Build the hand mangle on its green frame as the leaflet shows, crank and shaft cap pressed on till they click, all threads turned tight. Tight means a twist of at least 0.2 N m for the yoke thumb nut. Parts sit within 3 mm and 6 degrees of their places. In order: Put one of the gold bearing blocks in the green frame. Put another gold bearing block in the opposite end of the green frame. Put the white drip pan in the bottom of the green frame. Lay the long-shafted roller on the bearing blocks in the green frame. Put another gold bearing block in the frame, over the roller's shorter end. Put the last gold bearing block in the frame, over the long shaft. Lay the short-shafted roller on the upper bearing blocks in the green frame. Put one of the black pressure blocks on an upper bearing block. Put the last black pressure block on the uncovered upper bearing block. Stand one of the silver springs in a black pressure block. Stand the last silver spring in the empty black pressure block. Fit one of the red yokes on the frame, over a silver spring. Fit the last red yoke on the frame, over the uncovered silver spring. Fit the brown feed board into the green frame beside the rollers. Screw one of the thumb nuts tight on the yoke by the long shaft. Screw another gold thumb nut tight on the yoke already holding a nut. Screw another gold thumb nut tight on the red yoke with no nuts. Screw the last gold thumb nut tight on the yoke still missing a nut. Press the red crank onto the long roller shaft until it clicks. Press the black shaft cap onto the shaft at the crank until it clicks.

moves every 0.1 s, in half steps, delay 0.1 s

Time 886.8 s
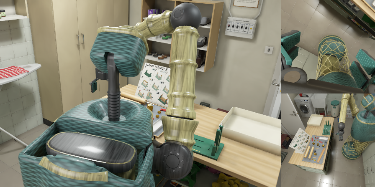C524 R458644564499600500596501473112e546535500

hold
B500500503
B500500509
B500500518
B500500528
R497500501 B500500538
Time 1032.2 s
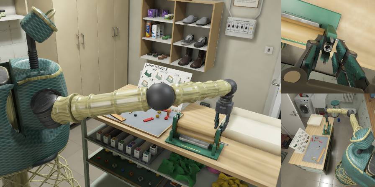C524 R619683556500600500587500450030e525609482

R457452536500504500500e489474494
R428474557500508500500e488472492
R413490568500510500500e489472494
R412496569500512500500e491474500
R411500571500512500500e493476505
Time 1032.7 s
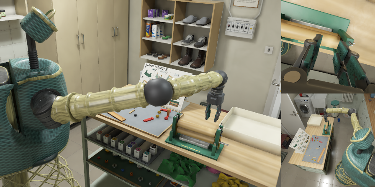C524 R604674569500600500584500445036e522601481

R411498571500512500500e493476510
R409500572499512502500e493478517
R410498573502512501500e495478522
R410498573502512501500e495476527
R412500569501512503500e496476529
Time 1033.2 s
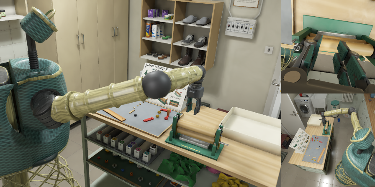C524 R580674588501600500577499436036e520595486

R411500571501512503500e497476537
R414502570500512500500e496478538
R415516569500510500500e499484542
R419532564502508501500e501492546
R424552560502510501500e506500550
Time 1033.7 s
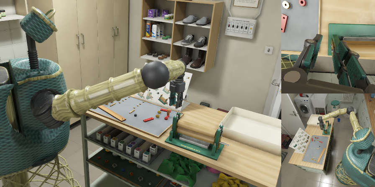C524 R556677606501600500570499428036e520589497

R430562556500510500500e508506554
R431566554500508500500e508508558
R430568556502508501500e506510562
R428568557502510501500e504512565
R430564556502510501500e504514567
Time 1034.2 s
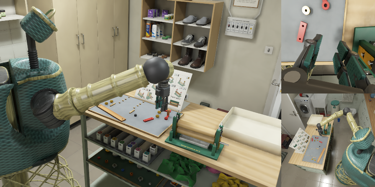C524 R537694622500600500563500423036e521591514

R434562554500508500500e502514566
R439560547500508500500e501516564
R456554533
R477546518
R493526505
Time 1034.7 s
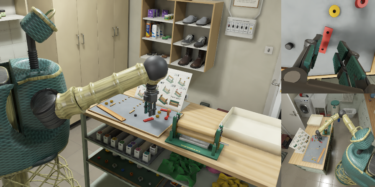C524 R522710634500600499558499419036e522595529

hold
hold
hold
R500516500
R500534500500502500500
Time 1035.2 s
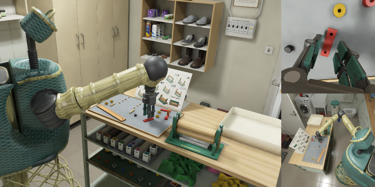C524 R522712634500600500558500419036e522596530

R499538502e509524509
R499530502
R500518500
hold
hold
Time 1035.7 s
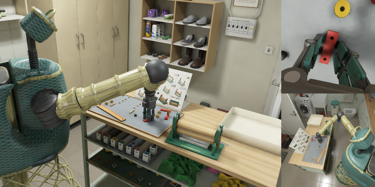C524 R522720634500600500557500418036e524600531

R497498501500500500476
hold
hold
R500500500
hold
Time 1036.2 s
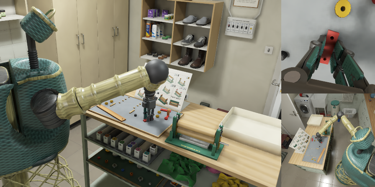C524 R522720634500600500557500418022e523600532

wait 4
R501500498
hold
R500500500
hold
R500496500
R503474499
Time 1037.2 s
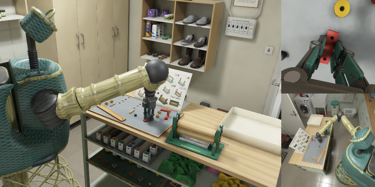C524 R522720634500600500557500418022e523600531

R508446493
R523424478500496500500e495470453
R538416461500490500500e497476431
R554424449500486500500e499482423
R561432444500482500500
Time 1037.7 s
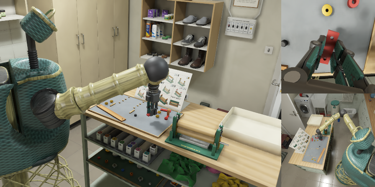C524 R530702626500600500562500422022e522593517

R562434442499480502500
R562434442499480502500e496492430
R562434442498480499500e495496432
R562434442498480499500e493496435
R563434440498480499500e492496437
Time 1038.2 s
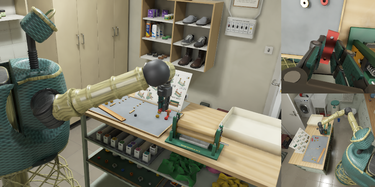C524 R547684610500600500576500435022e521591498

R563436440500480500500e492498442
R565448439500480500500e494504447
R563466440498480499500e496508455
R547490457498486499500
R525508477
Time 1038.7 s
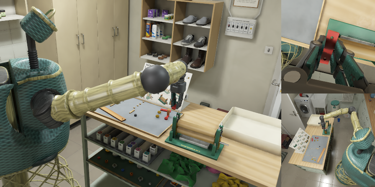C524 R563673595500600501586501449022e519592485

R509512491498498499500
R505508496
R504504497500498500500
R502502496
hold
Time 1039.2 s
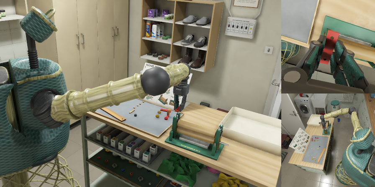C524 R565675593500600500587500451022e520593484

hold
hold
hold
R499500502
hold
R497498501
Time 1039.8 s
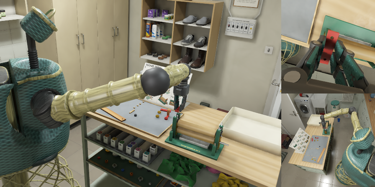C524 R565675593500600500587500451022e520593484

hold
hold
R499498502
R498498499
R493500492
R487500482
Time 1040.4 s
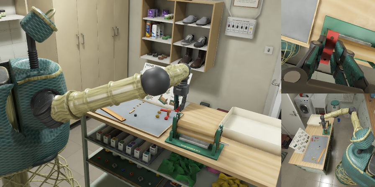C524 R565675592500600500587500451022e519593483

R486502479
R488502480
R494504490
R496504498
R497506501e503510499
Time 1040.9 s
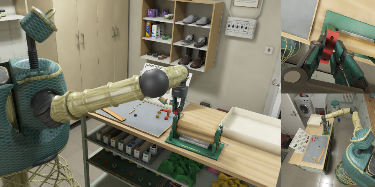C524 R562676588500600500587500451022e518593479

R499508502
R500510500
R499510502
hold
hold
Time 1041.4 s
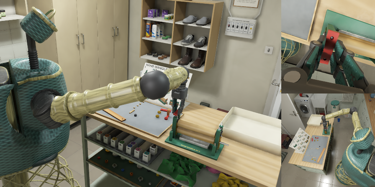C524 R562679588500600500587500451022e519595479

R498498499
hold
hold
hold
R499506502
R499512502
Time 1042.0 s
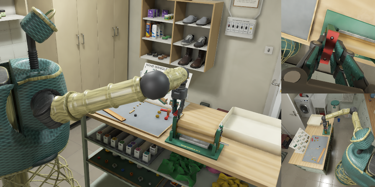C524 R562679588500600500587500451022e519595479

R499516502
R498514499
R498508499
hold
hold
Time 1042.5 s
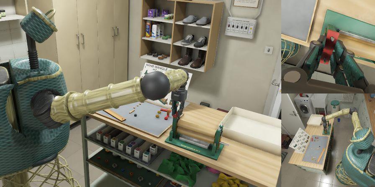C524 R562682588500600500587500451022e519596479

R499500502500500500512
hold
hold
hold
hold
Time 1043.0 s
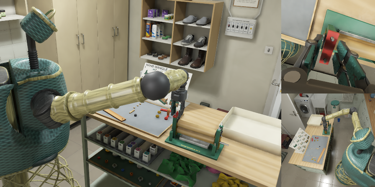C524 R562683588500600500587500451034e519596479

R500500500
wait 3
R499472502
R498450508500502500500e495484502
R495454531500514500500e499482524
R491476556500526500500e503480551
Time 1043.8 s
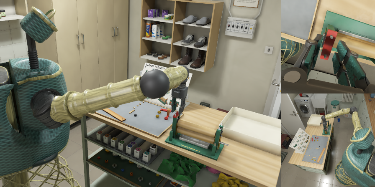C524 R562675591500600501585500447034e519593481

R492492572498534499500e505480568
R493500575498536499500e505484573
R493508580500536500500e506490580
R492518581501536498500e505494581
R491528583501538498500e504498583
